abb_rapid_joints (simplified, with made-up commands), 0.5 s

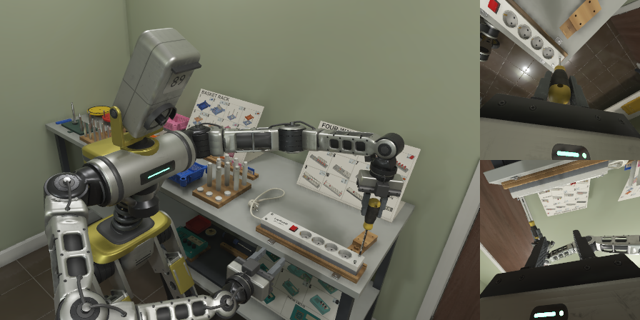R joints 70 29 -98 93 16 27 -129, 426 105 145, 1 100 0, -100 1 -1, 50. L joints 99 36 -83 39 85 -103 122, 582 383 222, 0 0 -100, 88 48 0, 33. Torso joints 373. Base. Camera 774 -537 793, -53 72 -45, 79 61 5
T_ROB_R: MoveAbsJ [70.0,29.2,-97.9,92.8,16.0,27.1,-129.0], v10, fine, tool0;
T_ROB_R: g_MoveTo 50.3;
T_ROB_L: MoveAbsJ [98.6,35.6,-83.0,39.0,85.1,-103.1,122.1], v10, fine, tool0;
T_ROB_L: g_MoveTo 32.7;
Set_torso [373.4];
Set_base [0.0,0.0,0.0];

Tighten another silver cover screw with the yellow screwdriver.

T_ROB_R: MoveAbsJ [70.0,29.2,-97.9,92.8,16.1,27.2,-128.9], v10, fine, tool0;
T_ROB_L: MoveAbsJ [97.9,35.9,-82.8,39.5,85.0,-102.6,124.6], v10, fine, tool0;
T_ROB_L: g_MoveTo 22.8;
Set_base [0.1,0.0,0.0];
